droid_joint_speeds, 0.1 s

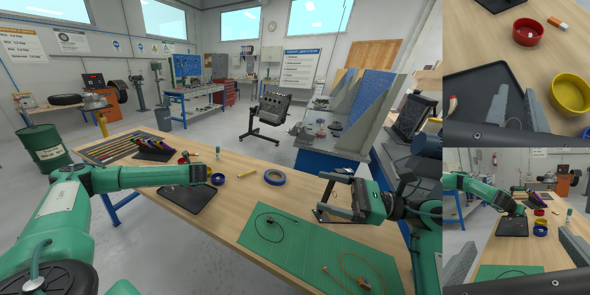R joints 38 8 -11 102 -85 82 -52, 580 -17 228, -4 100 -7, 98 5 17, 110. L joints 68 70 -80 114 -155 94 102, 594 519 58, 45 68 -58, 84 -55 1, 22. Torso joints 588. Camera 133 50 545, 75 46 -47, 52 -85 0

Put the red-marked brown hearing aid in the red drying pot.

[0.00, 0.00, 0.00, 0.00, 0.00, 0.00, 0.00, 0.00, -0.15, -0.10, -0.07, 0.41, -0.23, 0.46, 0.33, 0.80, 0.000]
